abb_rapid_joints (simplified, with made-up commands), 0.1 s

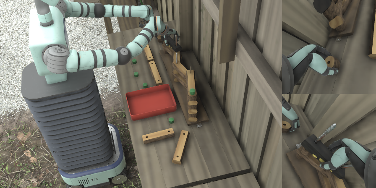R joints 77 9 -49 48 60 -74 53, 645 44 124, 0 0 -100, 95 30 0, 38, tips 13 12 105, 20 62 105, 5 62 105. L joints 50 38 -36 61 83 -62 -3, 624 233 19, 0 0 -100, -82 58 0, 33, tips 13 -12 104, 20 -58 105, 5 -58 105. Torso joints 298. Base. Camera 285 -1520 1372, 6 70 -72, 97 -20 -11
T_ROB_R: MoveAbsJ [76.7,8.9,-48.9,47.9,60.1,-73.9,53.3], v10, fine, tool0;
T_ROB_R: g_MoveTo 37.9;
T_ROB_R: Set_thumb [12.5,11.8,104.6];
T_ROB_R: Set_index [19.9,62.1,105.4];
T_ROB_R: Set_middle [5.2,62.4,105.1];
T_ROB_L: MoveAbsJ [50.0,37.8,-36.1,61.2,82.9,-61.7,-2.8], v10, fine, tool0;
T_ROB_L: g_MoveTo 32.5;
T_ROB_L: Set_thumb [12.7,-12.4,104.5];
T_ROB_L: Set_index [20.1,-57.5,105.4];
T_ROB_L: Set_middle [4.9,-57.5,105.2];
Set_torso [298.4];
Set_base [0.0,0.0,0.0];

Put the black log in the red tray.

T_ROB_R: MoveAbsJ [77.4,9.0,-48.4,48.2,60.7,-75.0,53.5], v30, fine, tool0;
T_ROB_R: g_MoveTo 22.9;
T_ROB_R: Set_thumb [15.5,41.8,96.6];
T_ROB_R: Set_index [17.9,45.1,101.4];
T_ROB_R: Set_middle [5.2,47.4,100.1];
T_ROB_L: g_MoveTo 17.6;
T_ROB_L: Set_thumb [13.8,-35.3,99.5];
T_ROB_L: Set_index [18.5,-47.0,102.5];
T_ROB_L: Set_middle [5.3,-47.6,101.8];
Set_base [0.1,0.0,0.0];
